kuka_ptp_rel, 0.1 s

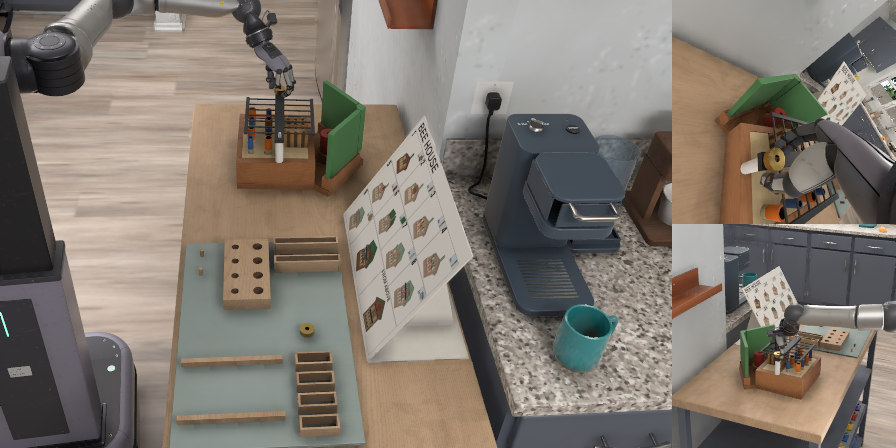R joints 95 16 -84 81 55 -60 56, 265 -629 976, 1 0 -100, -79 -61 -1, 35, tips 12 15 104, 20 63 105, 5 62 105, -8 34 53. Torso joints 795. Base. Camera -1289 -403 1897, 74 -19 -65, -19 -98 6

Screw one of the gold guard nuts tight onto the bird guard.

GRIP(33.5)
